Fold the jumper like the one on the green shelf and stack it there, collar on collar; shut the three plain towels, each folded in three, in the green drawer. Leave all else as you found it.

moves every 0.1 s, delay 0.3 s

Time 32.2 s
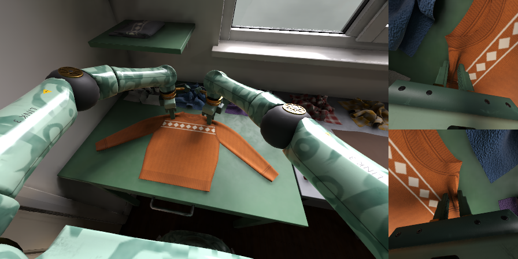C552 R523627363500600500549500587020e551556299 L474628373500600500518500402021e436547317 E508552

hold
R501502501500500499497 L499503500501500500495
hold
R501503500
hold
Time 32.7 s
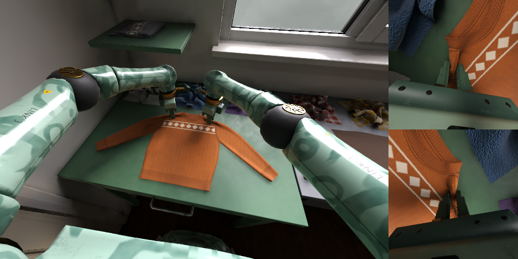C552 R522627363499600500549501587012e550556299 L474628373500600499518499402012e437547317 E508552

R502503500501500500494 L499503500500500501494
R501503501500500500494 L499503500500500500494
R502502501
R501503500
hold
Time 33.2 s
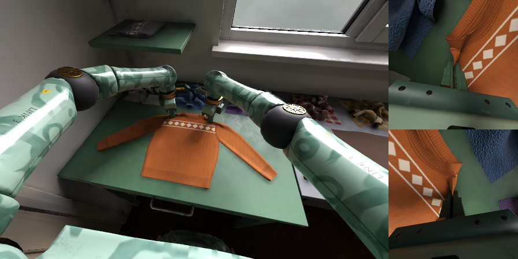C552 R522627363499600500549500587004e551556299 L475628373500600500518500402004e436547317 E508552

hold
hold
R501502500
hold
R501503500
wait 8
R501502500
hold
R501503500
hold
hold
hold
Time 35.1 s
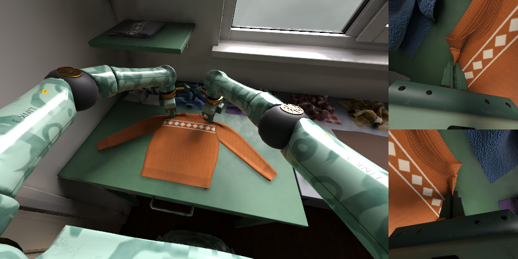C552 R522627363499600500549501587004e549556298 L474628372501600500518500402004e436547317 E508552

hold
hold
hold
hold
hold
R501502500
hold
R501503500
hold
hold
hold
hold
hold
hold
hold
hold
hold
R501502500
hold
R501503500
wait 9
R501502500
hold
hold
R501497499501499499500 L499498499500501501500
R501490498501498499500 L499491498500503501500
R502481495500496500500 L499481495500504501500
R501474492500494500500 L499473492500505500500
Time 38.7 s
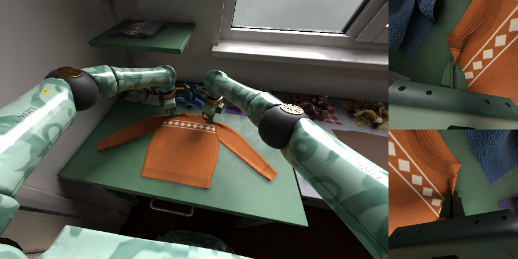C552 R522627363500600500549500587004e549556298 L474628372500600500518500402004e436547317 E508552

R501472492501494499500 L499471491501505500500
R501474491502494499500 L499473491503506500500
R501475489503493499500 L499474489503506501500
R501474487503493499500 L499474487503505501500
R501474486503494499500 L499474486503505500500e484478495
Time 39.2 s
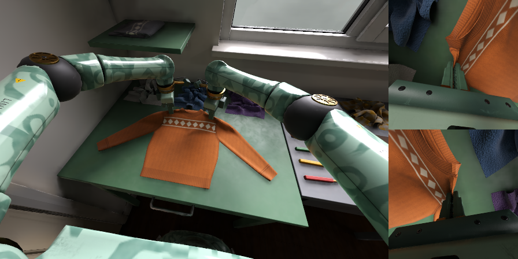C552 R523616360501600502541498591004e562552300 L474616369500600501510501400004e430540317 E508552

R501475486503494499500e520483499 L499476485504505500500
R501475485503493499500 L499476484504505500500
R501475484503494499500 L499475483503505500500
R500476483503494499500 L499476482503505500500
R500476483503493498500 L499477482503505501500
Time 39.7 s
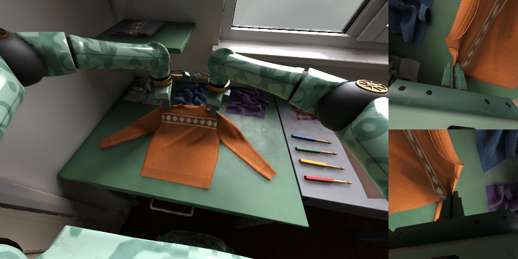C552 R523603353502600509529491595004e575544300 L474603362500600509500509400004e421529314 E508552

R500476483503494498500 L499477483503505501500
R501475484503494499500 L499476483503505500500
R501476484503494499500 L500475483503506500500
R501477484503494498500 L500476483503505501500
R501476484503495498500 L500477483503505501500
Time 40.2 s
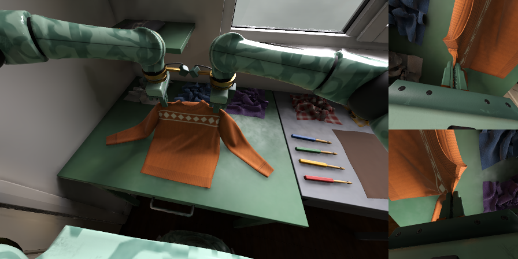C552 R523589344502599516516484597004e585534298 L474589352501599515490516402004e412519309 E508552

R501476485502496499500 L499477483503505501500
R501477484502496499500 L500477483503504501500
R501477484502495498500 L500476483503504501500
R501476484502495498500 L500476483503504501500
R500477485502496498500 L500478483502504501500
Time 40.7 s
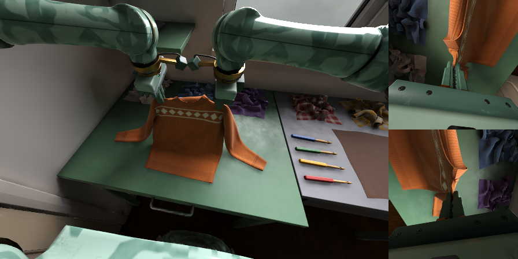C552 R524577337503598521508479597004e589527296 L474578344502598521481521404004e408513305 E508552

R501482487502497498500 L500482486502504501500
R501487490501497499500 L500487489501503501500
R501493495 L500493494
hold
hold
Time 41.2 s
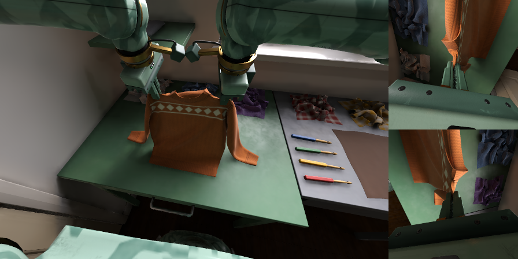C552 R524566329504596526500474597004e591518293 L474567336503597526474525407004e405506300 E508552

hold
hold
hold
hold
hold
hold
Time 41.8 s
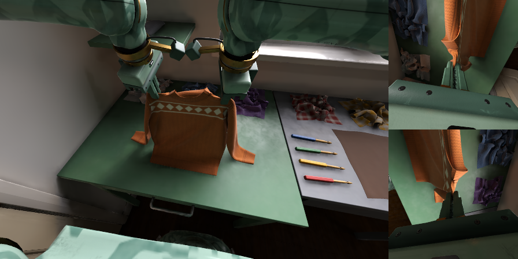C552 R524565328503597526499474597004e592516293 L475566335503597525473525407004e405505299 E508552

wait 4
R501493499502500499500 L501493500502500500500
R502486500504500499500 L503486500504500500500
R504479501505500499500 L504479500505500500500
R506475502506500499500 L506475502506500499500
R507473504506500499500 L507473504507500499500
R507474505506500499500 L507474505507500499500
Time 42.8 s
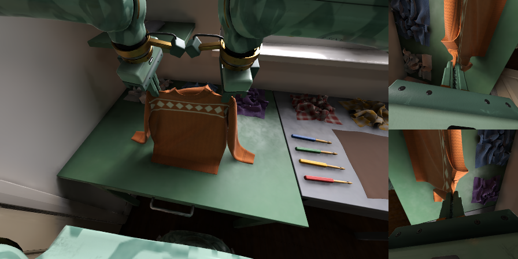C552 R525563328504596528499472596004e592514292 L475563335503596528473528408004e405504299 E508552

R507477505507500499500 L507477506507500499500e507487495
R507480506507500499500 L508480506507500499500
R508482507507500499500 L508482507507500499500
R508485507507501498500 L508485507507500499500
R508489508507501499500 L509488508507500499500
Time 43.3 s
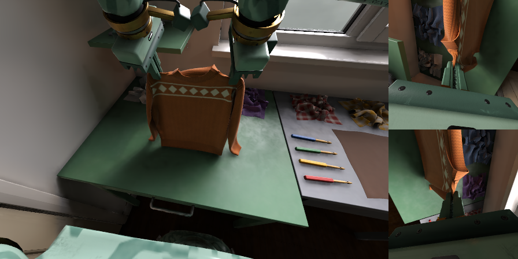C552 R528550331505592539498461592004e594507288 L479550338505592539474539412004e407497296 E508552

R509490509507501499500 L509490509507499499500
R510491512507501499500 L510491511507499498500
R510492514507501500500 L511492513507499498500
R511493516508501500500 L511492516507499498500
R512493518508501499500 L511493518508499498500
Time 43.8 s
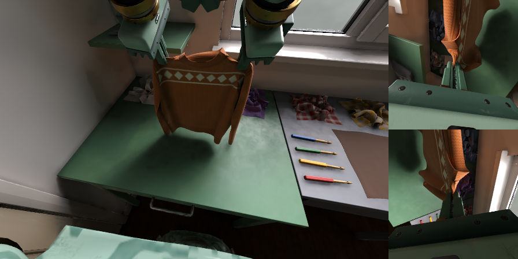C552 R532542336507586550498450586004e597506286 L483543342506586550475550417004e410494296 E508552

R513493520507501499500 L512493519508499498500
R513493521507501500500 L512494521507499499500
R513494522508501500500e506514503 L513494523507499499500
R514495524508501499500 L513495524508499498500
R514496525508501499500 L513496525508499498500
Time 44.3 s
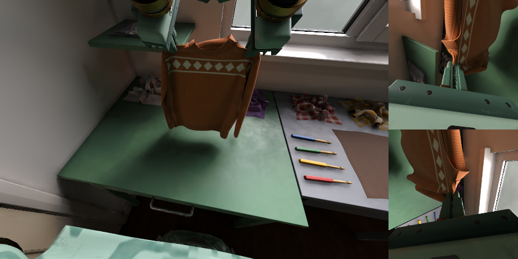C552 R539538346509578562499438578004e601510286 L490538353508578562479562425004e417495300 E508552

R514495525508501500500 L513496525507500498500
R512497520506501500500 L511497521506500498500
R509498515505500499500 L508498515505499499500
R504498508 L504499508
L501499502
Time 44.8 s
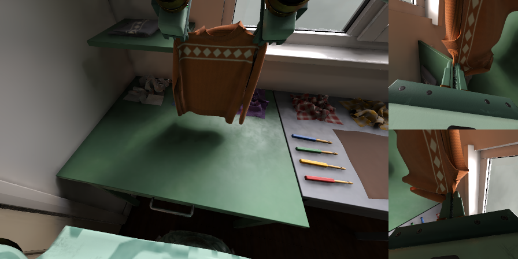C552 R545536358510570571500429570004e602515287 L497536365509570571482571432004e423497303 E508552

R500499499
L499499499
hold
hold
hold
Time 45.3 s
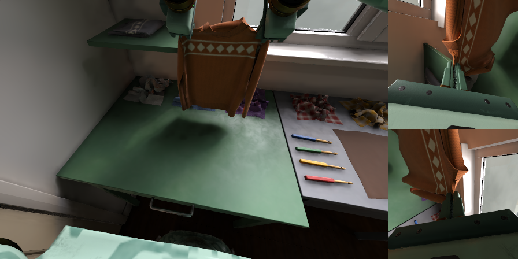C552 R548535362510567574500426567004e603517287 L499536369509567574483574435004e426498305 E508552

L499499499
hold
hold
hold
hold
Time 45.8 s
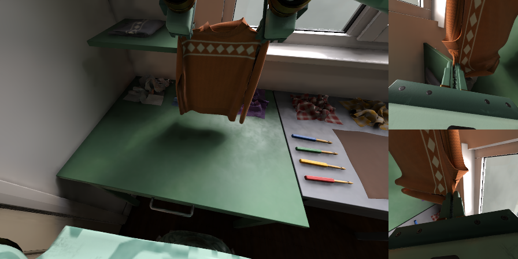C552 R548535362510567574500426567004e603517287 L499536369509567574483574435004e426498305 E508552

R499499501 L499499500 B499500500
R499499502 L499499502 B498499500
R499499503 L498499503 B496498500
R499499504 L499499504 B495498500
R499499506 L498499506 B493497500
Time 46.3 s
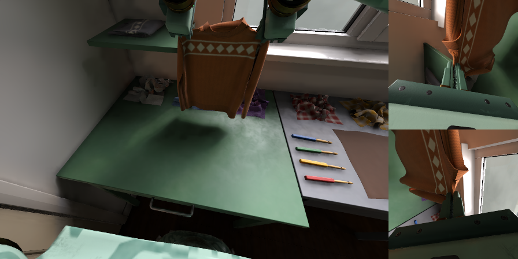C552 R548535363510567574500426567004e603517287 L499536369509567574483574435004e425498305 E508552

R498499508 L497499508 B492497500
R498499509 L497499509 B491496500
R497499510 L497499510e500501501 B490496500
R497499511 L497500511e502500501 B488495500
R497498512 L496499512e501503502 B487495500
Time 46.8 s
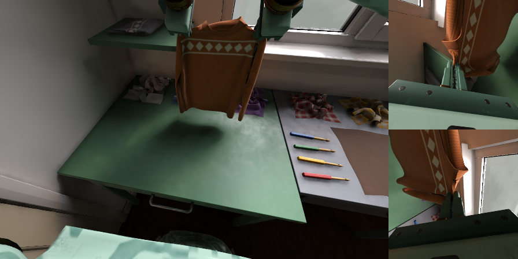C552 R547536366510567574500426567004e601518289 L498536373509567574483574435004e426500305 E508552

R497499513 L496499513 B486494500
R496499514 L496498514 B486494500
R496500515 L496499515 B486494500
R496499515 L496499515 B485494500
R496499515 L496500516 B484494500
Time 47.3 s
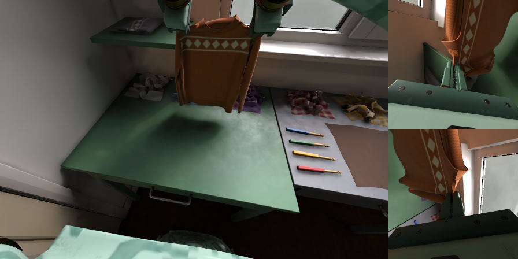C552 R545536373510567574500426567004e596519292 L496536380509567574483574435004e426502307 E508552

R496498514 L496499514 B485494500
R496498515 L495499514 B485493500
R496499516 L496499516 B485493500
R497499514 L496499515 B485494500
R497498513 L496498513 B486495500
